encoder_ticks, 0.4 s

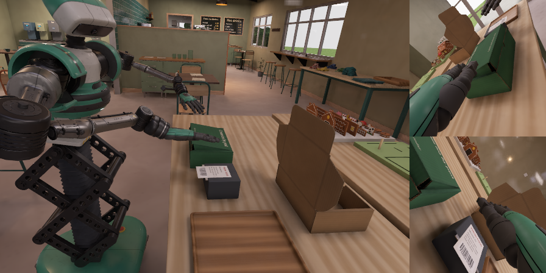R joints 72 76 -88 137 12 -55 57, 472 -201 920, 42 -18 -89, 85 43 31, 29, tips 56 104 75, 27 142 99, 5 154 102, -17 145 98, -40 122 85. L joints 16 88 -28 104 140 -42 -77, 449 312 899, 16 -26 -95, -49 82 -31, 30, tips 55 -104 74, 27 -144 97, 4 -154 102, -18 -145 97, -40 -124 84. Torso joints 255. Base. Camera 457 -936 1315, 6 92 -39, 100 -5 5
2868,2911,1051,3604,2182,1425,2694,29,56,104,75,27,142,99,5,154,102,-17,145,98,-40,122,85,2230,3051,1727,3232,3645,1568,1172,30,55,-104,74,27,-144,97,4,-154,102,-18,-145,97,-40,-124,84,255,0,0,2048

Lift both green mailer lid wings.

2950,2941,951,3465,2563,1794,2302,29,55,104,75,27,145,95,5,154,102,-17,145,98,-40,123,85,2229,3036,1723,3230,3618,1579,1184,29,55,-104,74,27,-144,97,4,-154,102,-18,-145,97,-40,-124,84,255,0,0,2048
